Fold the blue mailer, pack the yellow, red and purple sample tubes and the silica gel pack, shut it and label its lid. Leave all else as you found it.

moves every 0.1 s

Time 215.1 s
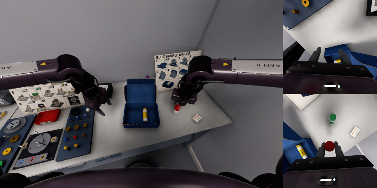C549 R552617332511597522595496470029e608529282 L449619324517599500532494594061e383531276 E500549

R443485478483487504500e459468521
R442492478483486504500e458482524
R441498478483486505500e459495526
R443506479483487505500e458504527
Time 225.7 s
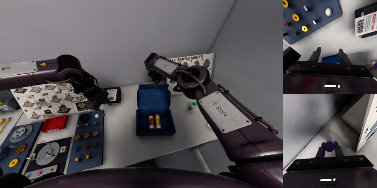C549 R533633405522588542588501452029e547552309 L449620324517598500532494594061e384531275 E500549

R495468477498493507500
R492469476498491508500e542476496
R489463473497490509500
R487456470496488510500
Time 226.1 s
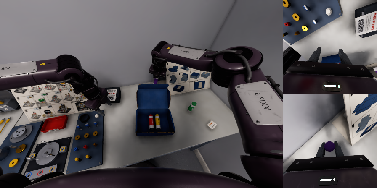C549 R528618395506591541593510464029e567538307 L449619324517598500532494594061e383531276 E500549

R486451468494487510500
R486450468493488510500
R486450468492489509500
R486452466490489507500
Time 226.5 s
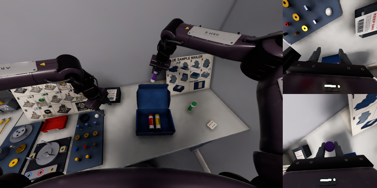C549 R522596381486594532596521480029e579528301 L449619324517598500532494594061e383531276 E500549

R484458461488489504500e494472489
R482465455487489502500e487465487
R482479449487491499500e486468486
R483497444487492497500e487477490
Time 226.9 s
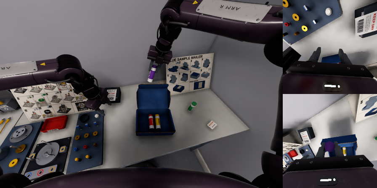C549 R514582363480597512597521492029e577514295 L449619324517598500532494594061e383531276 E500549

R486515445488494495500e491491497
R489528449489495494500e492498502
R491537454491496494500e492502504
R493541457494497494500e494508507
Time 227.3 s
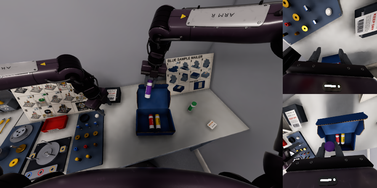C549 R509593341488599496599512497029e574511294 L449619324517598500532494594061e384531276 E500549

R494545459495497494500e495514511
R495545461496497495500e493517513
R496545463496498495500
R495543466496499495500
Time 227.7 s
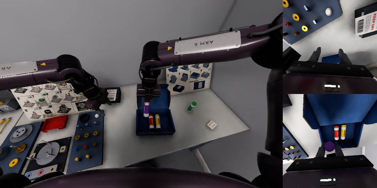C549 R506613324497599489600503500029e572518299 L449620324517598500532494594061e384531276 E500549

R497529476498499497500e492519511
R500512489
R501502496500500500500
hold
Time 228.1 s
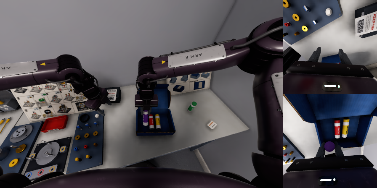C549 R505622317500599487600500501029e570523302 L449620324517598500532494595061e384531276 E500549

hold
hold
hold
hold
R501499500
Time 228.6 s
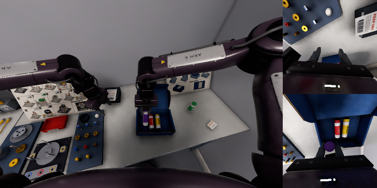C549 R505621317500599487600500501029e570523302 L449620324517598500532494594061e384531276 E500549

hold
hold
R500516497
R499533494499499500500
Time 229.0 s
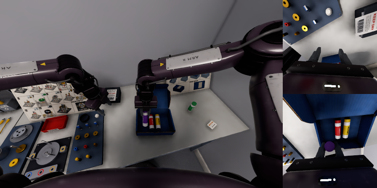C549 R504627317500599486600500501029e569525303 L449619324517598500532494594061e384531276 E500549

R500539493
R500536494
R501529497503500501500
R501521503505500501500
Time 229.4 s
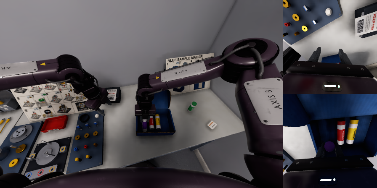C549 R504641316500599488600500502029e567534306 L449620324517598500532494594061e384531276 E500549

R501516510507500500500
R500514515509500500500
R500516515511500500500
R501518514511500501500e494506502
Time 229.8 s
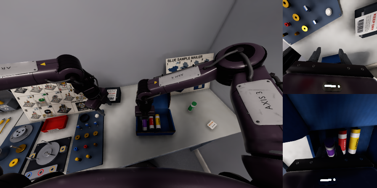C549 R504648322500600501600500502029e565537307 L449620324517598500532494594061e384531276 E500549

R501520511512500501500
R501519508511500500514
R501512503507500500507
hold
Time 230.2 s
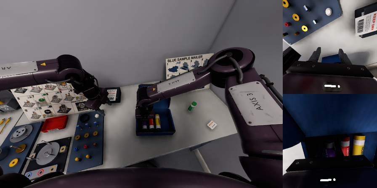C549 R504655325500599513600500502029e563541308 L449620324517598500532494594061e384531276 E500549

R501500500
hold
hold
R501496499
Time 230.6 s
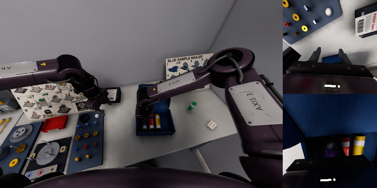C549 R504655326500599514600500502037e563541308 L449620324517598500532494594061e384531276 E500549

R501481498
R501463497
R501451496
R505449495500503501500e515469488
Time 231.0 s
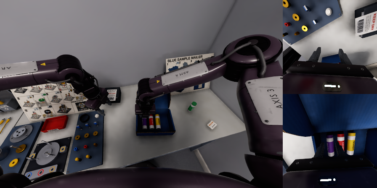C549 R504638325499599514600501502037e567532306 L449620324517598500532494594061e384531276 E500549

R523461496500515503500
R543477497500527506500
R555489499500534508500
R560497499500537508540
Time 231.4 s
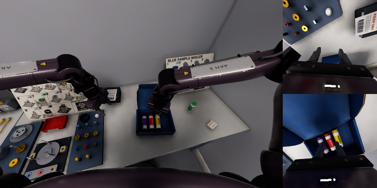C549 R523629324496599516591510460037e587527298 L449619324517598500532494594061e384531276 E500549

R560500498500537508540e557510467
R558500497500535508540
R557501497499535508540
R558503496499535507540e546528453
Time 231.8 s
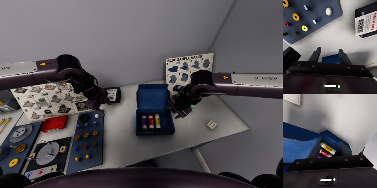C549 R549629324492598518555520419069e612534280 L449619324517598500532494594061e383531276 E500549

R559504496499535507500
R559505495498534508500
R558506495497534508500
R558507494497535508500
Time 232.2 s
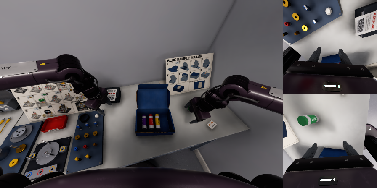C549 R575632322490598520503520402088e626546255 L449619324517598500532494594061e383531276 E500549

R557508493497535508500
R556509492497535508500
R556511491496536509500
R555512491496537509500
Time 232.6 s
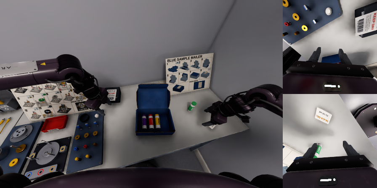C549 R600637319487597520448511415088e630555236 L449619324517599500532494594061e383531277 E500549

R553513492496537509500
R548512493496534509500
R530507495497521506500
R511502498499509502500
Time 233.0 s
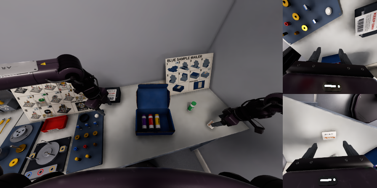C549 R617641316484596521418499443088e629558229 L449619324517599500532494594061e383531277 E500549

R501500499
hold
hold
hold
hold
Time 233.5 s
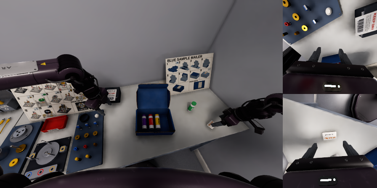C549 R617642316485597522417500444088e629558229 L449619324517599500532494594061e383531277 E500549

hold
R498498500
hold
R498498499
hold
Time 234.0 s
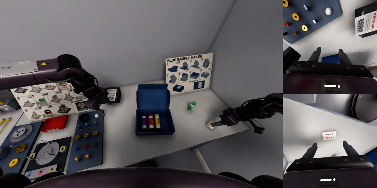C549 R617641316485597521417500444088e629558229 L449619324517599500532494594061e383531277 E500549

hold
hold
R499514499
R499528499
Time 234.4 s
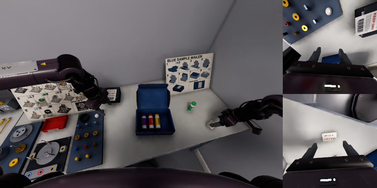C549 R617646316485597521417500444088e629558230 L449619324517599500532494594061e383531277 E500549

R500532499
R500529499500500499496
R499518498
hold
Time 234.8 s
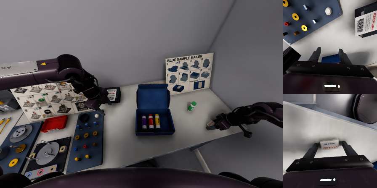C549 R617656316486597521417500444084e630556234 L449619324517599500532494594061e383531276 E500549

R499498499500500500496
hold
R499499499500500500496
hold
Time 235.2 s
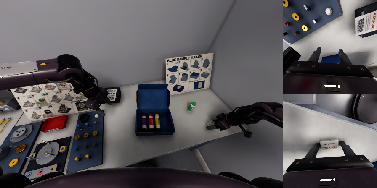C549 R617656316486597521417500444075e630556234 L449619324517599500532494594061e383531277 E500549

R499499499500500500496
hold
R499499499501500500496
hold
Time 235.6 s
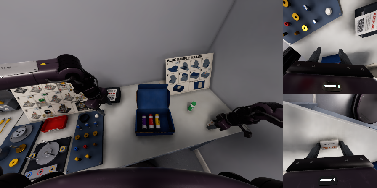C549 R617656316485597521417500444067e630556234 L449619324517599500532494594061e383531277 E500549

R499499499500500500496
hold
R500499499500500500496
hold
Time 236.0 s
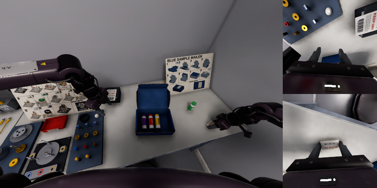C549 R617656316485597521417500444060e630556234 L449619324517599500532494594061e383531277 E500549

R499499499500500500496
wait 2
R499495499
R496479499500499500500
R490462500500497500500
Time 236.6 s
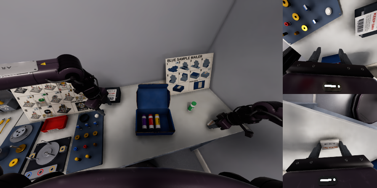C549 R616652316485597521418500443059e629557232 L449619324517599500532494594061e383531276 E500549

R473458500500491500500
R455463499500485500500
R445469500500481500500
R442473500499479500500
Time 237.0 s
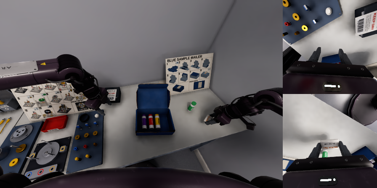C549 R600636317482597518430500428059e630556233 L449619324517599500532494594061e383531277 E500549

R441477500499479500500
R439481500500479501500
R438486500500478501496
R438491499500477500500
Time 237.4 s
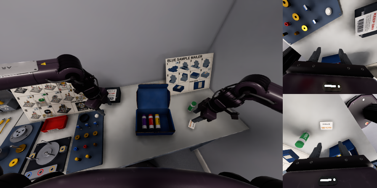C549 R573628317477597511458500409056e629551248 L449619324517599500532494594061e383531277 E500549

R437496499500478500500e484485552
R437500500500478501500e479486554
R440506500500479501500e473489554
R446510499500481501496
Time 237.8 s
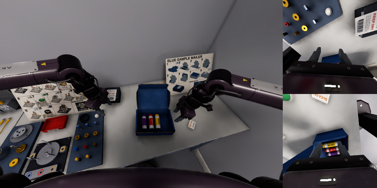C549 R546629317475597502490499400052e620545271 L449620324517599500532494594061e383531277 E500549

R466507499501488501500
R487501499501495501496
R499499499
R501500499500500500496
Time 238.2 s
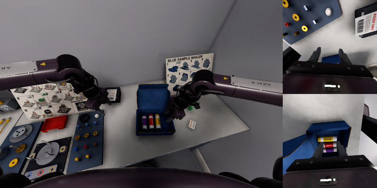C549 R537630317474597499502500400044e615545279 L449619324517598500532494594061e383531276 E500549

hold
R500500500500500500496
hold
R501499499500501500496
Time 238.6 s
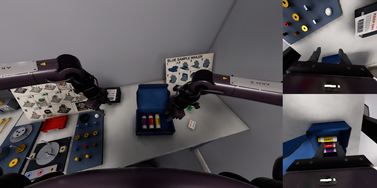C549 R537631317474597499502500400036e615545279 L449619324517598500532494594061e383531276 E500549

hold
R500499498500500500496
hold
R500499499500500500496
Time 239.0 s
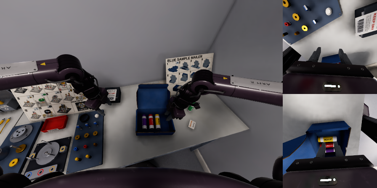C549 R537631317474597499502499400028e615545279 L449619324517599500532494594061e383531276 E500549

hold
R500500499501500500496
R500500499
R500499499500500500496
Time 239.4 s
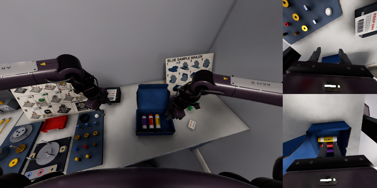C549 R537631317474597500502500400020e615545279 L449619324517599500532494594061e383531276 E500549

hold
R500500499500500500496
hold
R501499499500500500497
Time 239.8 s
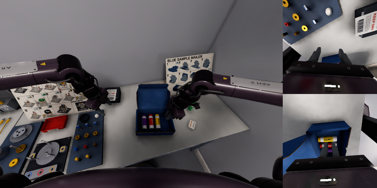C549 R537631317474597499502500400012e615545279 L449619324517599500532494594061e383531276 E500549

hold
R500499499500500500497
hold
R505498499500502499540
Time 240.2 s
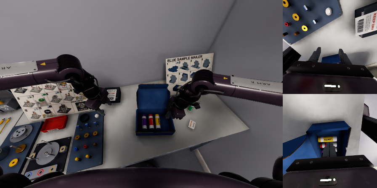C549 R537630317474597499502500400000e615545279 L449619324517599500532494594061e383531276 E500549

R526490498499509496540
R548484498498517493540
R558490497498520492540
R560501496498521491540e513501474
